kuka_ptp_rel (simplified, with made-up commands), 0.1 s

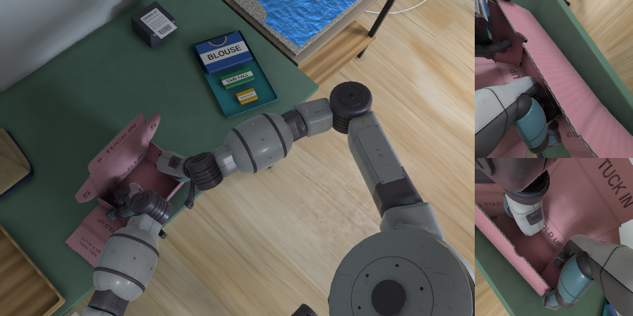R joints 102 37 -94 109 38 -75 59, 729 -65 63, 5 -25 -97, 96 29 -3, 45, tips 21 13 153, 21 103 155, 9 54 92. L joints 91 37 -86 101 27 -72 -11, 792 153 16, 46 66 -60, -48 75 46, 1, tips 23 -36 136, 29 -59 131, 9 -56 79. Torso joints 450. Base. Camera 312 320 1509, 20 -35 -91, -71 -70 11

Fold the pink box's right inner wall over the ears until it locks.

R: PTP_REL {A1 -0.17, A2 0.34, A3 0.01, A4 0.29, A5 -0.69, A6 1.11, A7 -0.37}
R: GRIP(30.4)
R: SET_thumb({thumb_x -0.1, thumb_y 2.7, thumb_z 0.0})
R: SET_index({index_x 0.0, index_y -2.8, index_z 0.1})
R: SET_middle({middle_x 0.0, middle_y -1.0, middle_z -1.2})
L: PTP_REL {A1 -0.01, A2 0.04, A3 0.01, A4 -0.01, A5 0.02, A6 0.07, A7 -0.01}
L: GRIP(0.0)
